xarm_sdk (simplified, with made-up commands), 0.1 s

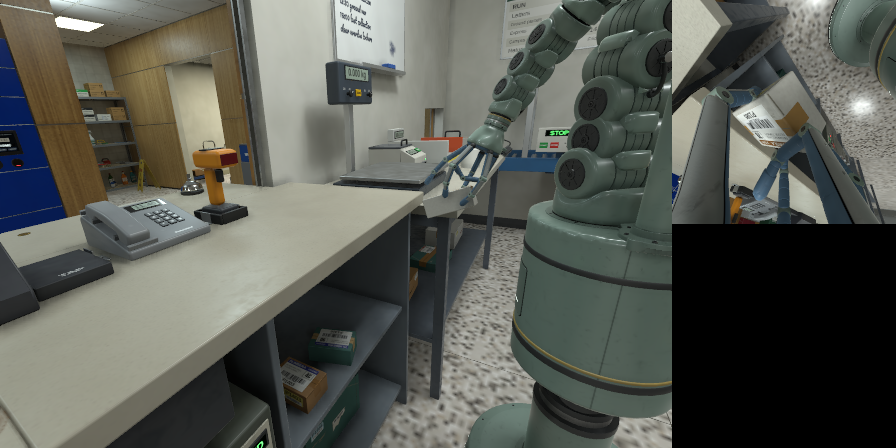R 322 -134 941, 38 21 -90, -9 98 19, 84, tips 0 -64 197, -38 12 116, 24 33 194, -24 32 195, -95 -31 192. Camera 135 767 1167, 52 -79 -32, -84 -53 -6
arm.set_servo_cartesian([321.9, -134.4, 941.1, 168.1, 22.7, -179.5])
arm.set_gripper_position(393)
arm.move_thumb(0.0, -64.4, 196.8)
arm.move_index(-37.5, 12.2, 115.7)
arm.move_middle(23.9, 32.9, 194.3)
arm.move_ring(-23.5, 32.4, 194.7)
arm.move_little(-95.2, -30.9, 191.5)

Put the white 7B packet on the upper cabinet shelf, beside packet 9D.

arm.set_servo_cartesian([320.5, -134.1, 889.1, 167.0, 17.7, -180.9])
arm.set_gripper_position(324)
arm.move_thumb(0.0, -49.8, 196.9)
arm.move_index(-37.7, 12.2, 116.0)
arm.move_middle(19.7, 26.6, 193.1)
arm.move_ring(-18.6, 25.5, 193.6)
arm.move_little(-95.0, -30.9, 191.6)
